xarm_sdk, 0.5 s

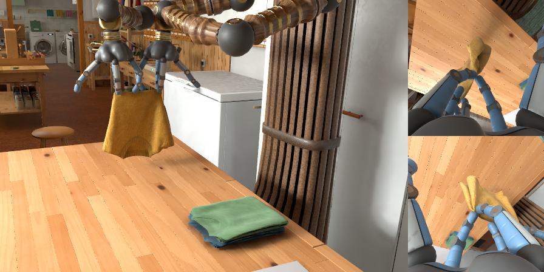R 719 -116 1166, -8 0 -100, -95 31 8, 182, tips 0 -142 158, 13 0 180, 0 60 179, -7 0 177. L 558 -107 1166, 9 -1 -100, -95 31 -9, 191, tips 0 151 152, 10 -1 178, 0 -60 179, -9 1 178. Base. Camera 1252 1302 1440, -52 -81 -28, -85 53 3
right.set_servo_cartesian([719.1, -115.9, 1166.1, 175.4, -1.3, -108.1])
right.set_gripper_position(792)
right.move_thumb(0.0, -142.0, 157.9)
right.move_index(13.1, 0.2, 180.4)
right.move_middle(-0.2, 59.8, 178.8)
right.move_ring(-7.3, 0.3, 176.8)
left.set_servo_cartesian([558.1, -107.4, 1165.7, -175.1, 1.1, -108.1])
left.set_gripper_position(832)
left.move_thumb(0.0, 150.9, 152.4)
left.move_index(9.6, -0.7, 177.9)
left.move_middle(0.4, -59.9, 179.1)
left.move_ring(-9.0, 0.8, 177.8)
base.move(0.0, 0.0, 0.0)

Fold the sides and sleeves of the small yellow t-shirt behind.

right.set_servo_cartesian([693.3, -115.2, 1176.6, 175.5, -1.1, -120.4])
right.move_index(0.8, -0.3, 173.7)
right.move_middle(-0.2, 59.9, 178.7)
right.move_ring(3.0, -0.5, 170.4)
left.set_servo_cartesian([538.2, -72.8, 1177.2, -174.9, 1.2, -120.3])
left.set_gripper_position(831)
left.move_thumb(0.0, 150.8, 152.3)
left.move_index(-3.0, 0.0, 170.2)
left.move_ring(2.9, 0.4, 170.8)
base.move(0.0, 0.2, 0.0)
